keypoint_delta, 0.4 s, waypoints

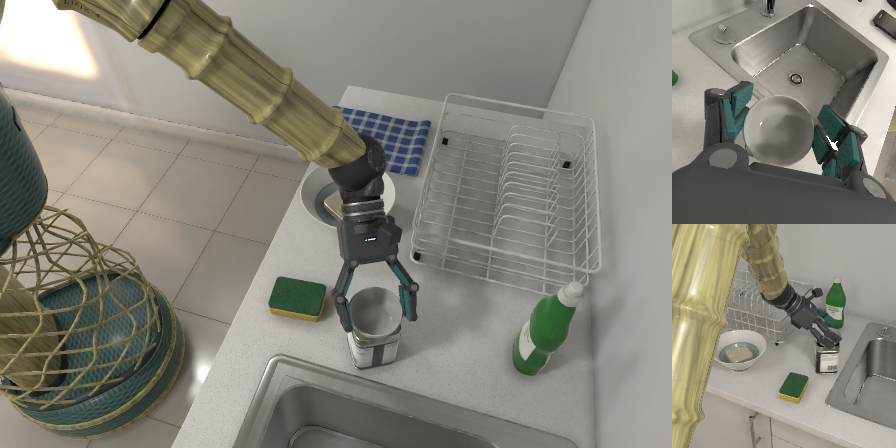R 57 643 340, 13 67 -73, -98 0 -18, 83. Camera 782, -1 78 63, 100 1 0

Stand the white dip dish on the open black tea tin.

R500500501529500506473501495
